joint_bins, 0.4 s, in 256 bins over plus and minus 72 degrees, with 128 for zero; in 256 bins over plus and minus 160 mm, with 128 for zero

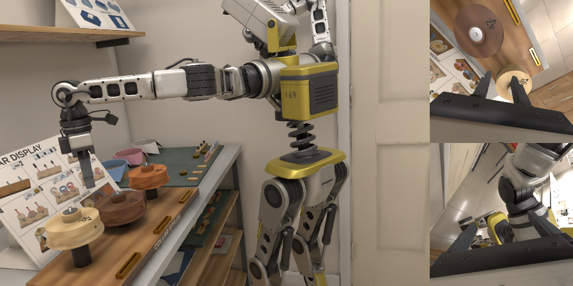R joints 163 20 -139 117 -4 108 144, 176 -161 393, -72 -24 -64, -69 19 70, 110. L joints 78 131 -82 74 97 -91 24, 10 712 206, -1 0 -100, -99 15 1, 42. Torso joints 453. Base. Camera -804 872 467, 81 -53 -26, -57 -82 -11

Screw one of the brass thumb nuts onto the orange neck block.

128 128 128 128 128 128 128 255 128 133 130 167 129 131 154 85 128 128 128 128
